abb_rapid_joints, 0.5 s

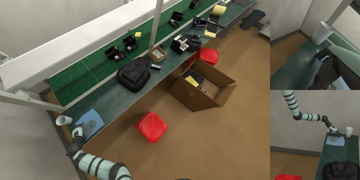R joints -71 12 70 34 -45 8, 269 456 762, 2 2 -100, 85 52 2, 96, tips 10 -13 122, 26 106 124, 5 110 125, -16 106 122, -40 102 103. Torso joints 362. Base. Camera 256 -9 1622, 36 -6 -93, -16 -99 0
MoveAbsJ [-71.4,11.9,70.0,34.0,-45.2,7.7], vmax, fine, tool0;
g_MoveTo 96.0;
Set_thumb [9.9,-13.1,121.9];
Set_index [25.9,105.6,124.4];
Set_middle [5.0,110.2,124.8];
Set_ring [-16.1,106.2,121.7];
Set_little [-39.7,102.0,103.2];
Set_torso [361.9];
Set_base [0.0,0.0,0.0];

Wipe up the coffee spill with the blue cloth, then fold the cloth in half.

MoveAbsJ [-72.1,18.7,59.6,33.1,-42.1,10.1], vmax, fine, tool0;
Set_thumb [18.8,-10.1,123.8];
Set_index [25.9,105.4,124.4];
Set_middle [5.0,105.2,125.8];
Set_base [-0.1,0.0,0.0];
